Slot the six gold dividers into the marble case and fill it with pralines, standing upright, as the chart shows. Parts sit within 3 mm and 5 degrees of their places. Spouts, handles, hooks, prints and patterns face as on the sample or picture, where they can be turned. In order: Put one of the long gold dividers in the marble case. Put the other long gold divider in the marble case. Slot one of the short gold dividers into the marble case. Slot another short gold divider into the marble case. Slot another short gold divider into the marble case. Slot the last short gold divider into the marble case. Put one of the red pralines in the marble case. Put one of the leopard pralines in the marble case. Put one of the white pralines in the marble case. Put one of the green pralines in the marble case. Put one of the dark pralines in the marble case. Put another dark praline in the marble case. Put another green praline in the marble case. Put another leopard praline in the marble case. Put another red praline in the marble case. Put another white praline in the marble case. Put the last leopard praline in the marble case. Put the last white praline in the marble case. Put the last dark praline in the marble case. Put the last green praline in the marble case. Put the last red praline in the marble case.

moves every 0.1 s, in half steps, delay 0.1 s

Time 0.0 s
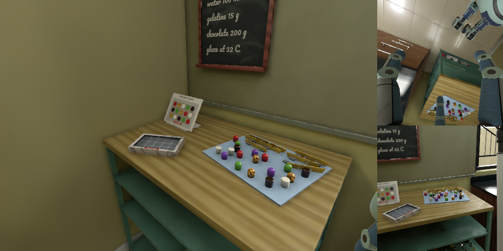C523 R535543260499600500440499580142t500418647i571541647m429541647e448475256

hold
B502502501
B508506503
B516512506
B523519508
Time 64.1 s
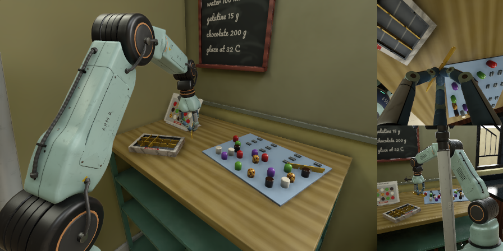C523 R498582446509599505599492489001t500490647i507503646m494504646e466493364

R399510530497516510500
R403516529495516511500
R411528526497514510500
R425540521497510507500t500513493i492491494m507491494
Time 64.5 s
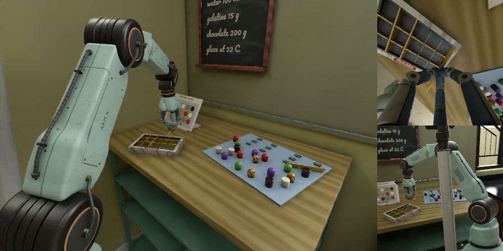C523 R476585452503600501597498477001t500490647i507503646m494504646e460496370

R455540512499506506500
R482536505
R496524501
R500512500500500500500
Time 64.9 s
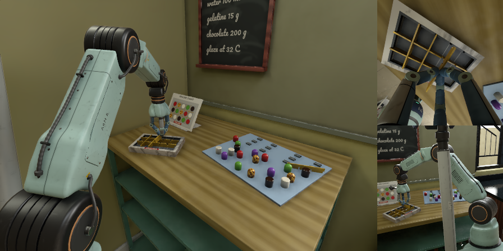C523 R468593454500600500596500473001t500490647i507503646m494503646e459499373

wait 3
R500500500
hold
Rt500514492i493491494m506491494
hold
hold
R500506500501502502500
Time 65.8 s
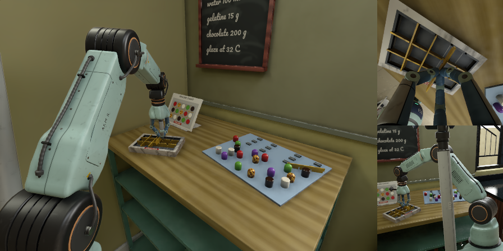C523 R468594454500600500596500473001t500490646i507503646m494504646e459499373

R500512500502502503500
R502514499502500503500m505491495
R502514499
R500514500
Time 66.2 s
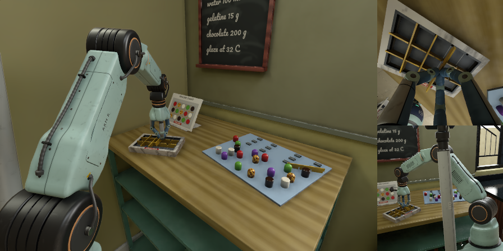C523 R468596454498600501596502473001t500490646i507503646m494504646e459499373

R500512500
R500508500
hold
hold
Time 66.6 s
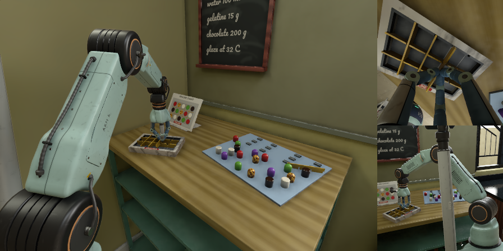C523 R468598454498600502596502473001t500490646i507503646m494504646e460500374

hold
hold
Rt500507496i497495498m503495498
Rt500499500i499500500m501500500
Rt500498500i502501500m498501500
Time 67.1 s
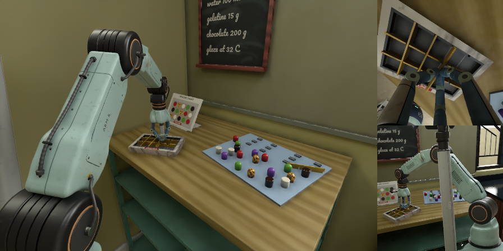C523 R468599454498600502596502473002t500489647i507504646m494504646e460500374

Rt500496500i504502500m496502500
Rt500494500i507503500m492504500
Ri507504500m492504500
Rt500498500m495503501
